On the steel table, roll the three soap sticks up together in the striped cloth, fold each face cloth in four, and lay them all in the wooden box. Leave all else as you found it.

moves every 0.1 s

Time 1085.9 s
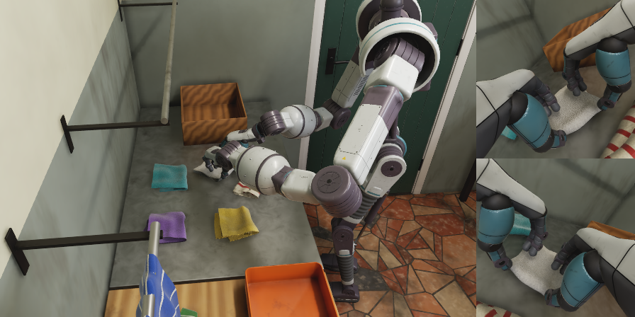C537 R495761595476597493411481541040t521528653i530588654m506589654e614745663 L482760579501597524564518425040t521472653i530412655m506412654e571687461

R499510500499500501500 L503511502
R499510500 L503511501
R499510500499500500500 L502510501
R499509499 L501510500
R500509500e500500503 L500510500
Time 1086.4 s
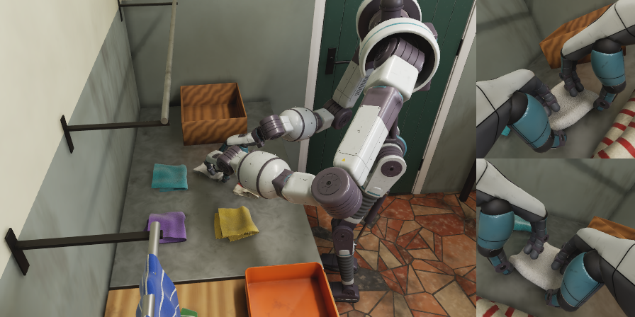C537 R495766595476597492411481542040t521528653i530588654m506589654e616745663 L483766579501597525564519425040t521472653i530412655m506412654e571689462

R500509500t500502500 L500510500
R500508500t501506499i500497500m500499500 L500509500
R500507500t501508499i500495500m500498500 L500507500500500499500
R500506500m500497500 L501508500m500499501
Rt500503500i500498500 Lt500501500
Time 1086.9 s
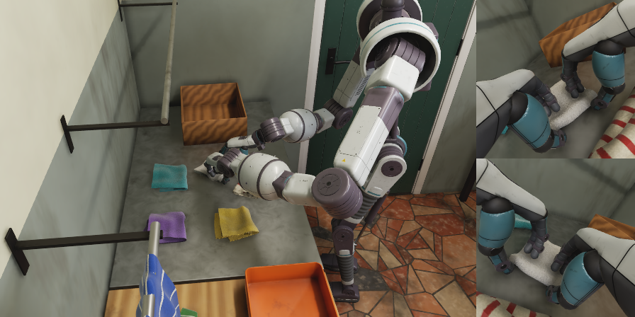C537 R495769595475596492411481541032t522535652i530585654m506588654e616745664 L483767579501597526564519425039t521471653i530412654m506412654e571691463

R499505500t499500500
Rt499499500 Lm500499502
Rt499498501 Lt500502501
Rt499500500 Lt500500501i500501500m500500501
Rt500508499i500494499m500495500 Lt500497501i500505500m500503501
Rt501516496i500489497m500492499 L500508500t500496500m500504501
Rt502520494i500486496m500490498 Lt500495500i500505500m500499501
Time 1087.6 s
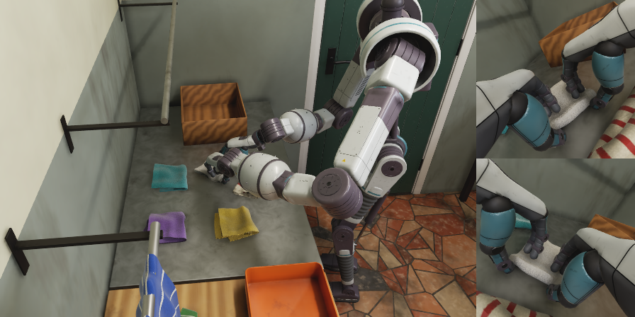C537 R495769595475596492411480541024t522540652i530581654m506586654e616746664 L483767579501597526564519425035t521469654i530415655m506413654e571691463

Rt501516495i499488497m500490498 Lt500495500i500506500
Lt500495500i500506500
Ri500491498 Lt500496500i500507500m500498501
Rt500509497i500491497m500494499 Lt500495500i500503499
Rt500510497i500490497m500493499 Lt500495500
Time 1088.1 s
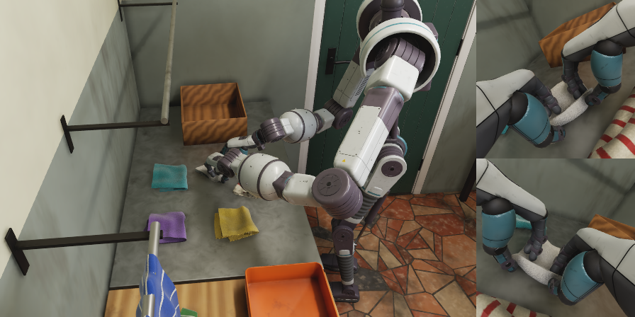C537 R495769595475596492411480541010t524548650i530576653m506580652e616746664 L483768579501597526564520426027t522463654i530418656m506413653e571691463

Lt500495500
Rt500511497 Lt500495499
R500505500i500490497m500493499 Lt499494499i500502499
Ri500489497
Rt500511496m500493499 Lt499496500i500501500
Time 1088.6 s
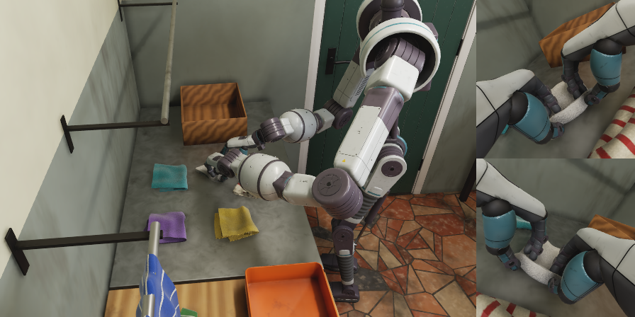C537 R495769595475596492411480541009t524548650i530576653m506579653e616746664 L483768579501597526564520426021t522456653i530417655m506413653e571691463

Rt500512496i499488497m500492499 Lt499497500m500498501
Lt499496500i500501500
Rm500492498 Lt499496500
Rt500514495i500488496m500492498 Lt499496500m500498502
Lt499495500
Ri500487496 Lt499495499
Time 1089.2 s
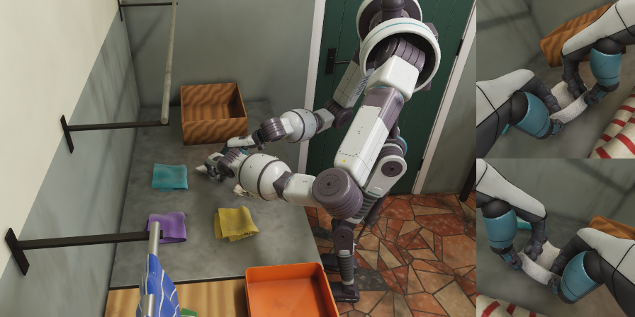C537 R495768595475596492411480541008t523548651i530575654m506577654e616746664 L483768579501597526564520426018t523452654i530416655m506412653e571691463

Rm500492498 Lt499494499
hold
Rt500515495 Lt500489496i499508498m500501500
Lt501481493i499514497m500504500
Lt501476490i499518495m500506499
Ri500487495m500492497
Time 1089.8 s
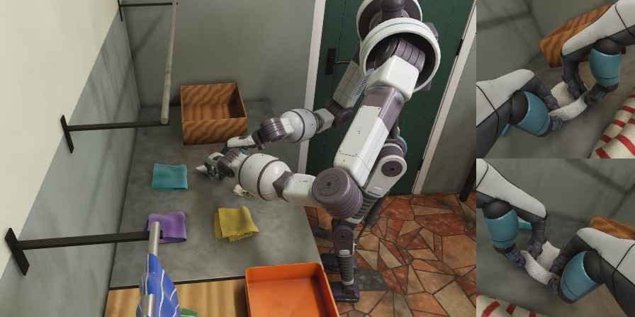C537 R495768595475596492411480541007t523548651i530575654m506577654e616746664 L483768580501596526564520426009t524445652i530418655m506413653e571691463

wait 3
R500504500 L500505499
R500502501500501499500 L499502499
R499500501500502499500 L498499499498499498500
R499496501499502498500 L497495500
R499492502 L497492501499498499500m500505499
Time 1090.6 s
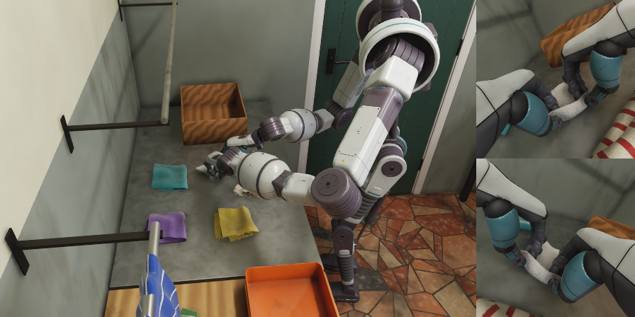C537 R494767595476597492412481543006t523548651i530574654m506575653e615746663 L483766580502597525565518426008t523445652i529419655m506414653e571690463

R499490502500501499500 L497489501499498499500
R499489503500501499500t500516494m501493498 L497488502
R499488503500501499500 L496486503499499499500
R497487504499501498500e492497501 L495486503
R495486505499500497500i499487495 L494484504500499500500
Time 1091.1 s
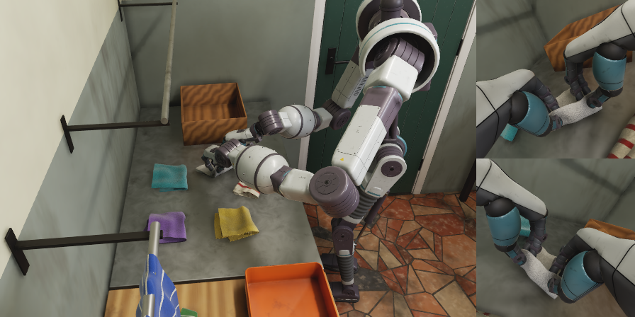C537 R493760596477597492412483545006t524548651i530574654m506574654e613745662 L481759581502597524567517427007t523444652i529419655m506415653e569689463

R492483507499498497500 L491482505500498500500
R491481508498498496500e484494504 L490481506
R489478510498498495500e476490512 L489478508500499500500
R487477511498497495500e469485520 L488477509500498500500
R487477512498497495500e472486518 L489478509
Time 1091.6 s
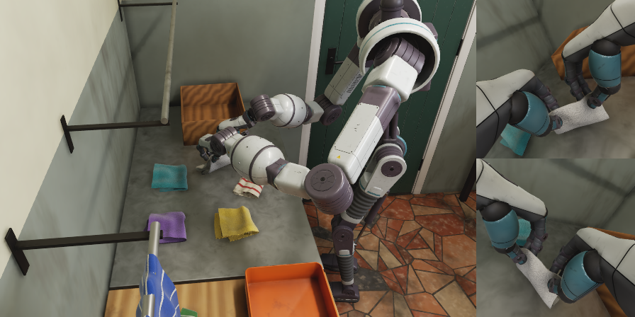C537 R488749600484598488410490542006t524548651i530574654m506574654e602740667 L476748585501597525568517429007t523444652i530419655m506415653e565688465

R489478513498497495500e477488512 L490478510500498500500
R491479512498496495500e478487516 L492478510500497500500
R491479513498496496500e475482525 L493478510500497500500
R491478515499496496500e473478531 L494478512500496501500
R492478516499495496500e474476533 L495479514501495501500
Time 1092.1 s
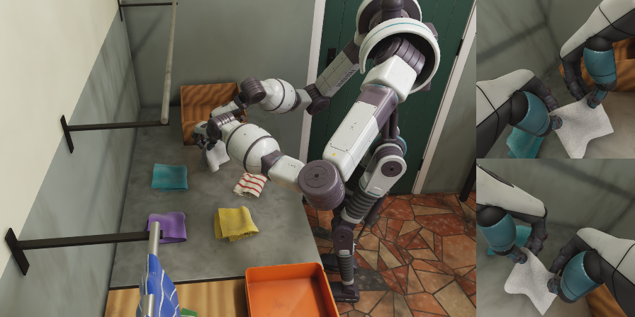C537 R483738607492598485407498536006t524547651i530574654m506574654e589732678 L472736591500597525572517433007t523444652i530419655m506415653e561687468

R492478517499494496500e476475535 L496479514501495501500
R493479517498494497500t500517494e479475534 L496479514501495501500
R493480517498494497500m500494498e485480526 L496480513501495502500
R494482515499495497500e490486516 L497483512501495502500
R496486512499496498500i499487496 L498487509501496501500
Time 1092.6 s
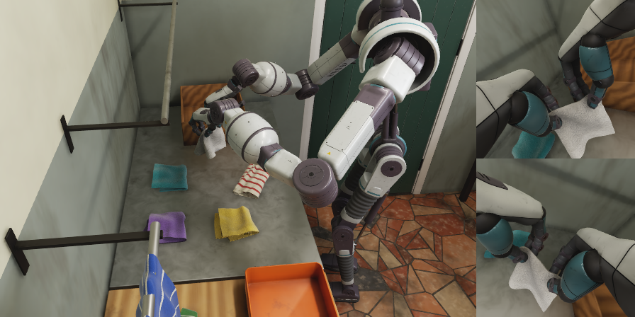C537 R479727615499598482404504527006t524547652i530574653m506573654e579721692 L470725598495596526577521440007t522444652i530419655m506415653e557689472

R497490509499497498500 L499491506501497501500
R498495505500498499500i500486496 L499496503
Rt500518493
R501501501i500486495m500494498 L499500499500499500500
R501501501
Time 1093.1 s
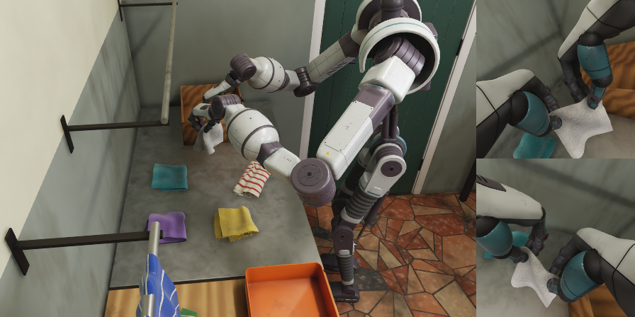C537 R478724617501598482403505524005t524547652i530573654m506573654e578719693 L469722600493596527579522443007t522444652i530419655m506415653e557690474

Rm500493498 L500501499
hold
Rt500519493i499486495
Rm501494497
hold
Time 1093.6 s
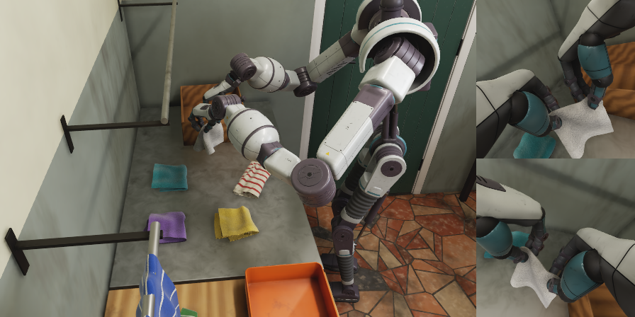C537 R478724617500598482403505524005t524547652i530573654m505572654e578719693 L470722600493596527579522443007t522444652i530419655m506415653e557690474

Ri500485495
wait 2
Rt499520493
hold
Rm500493497
hold
Re505510488
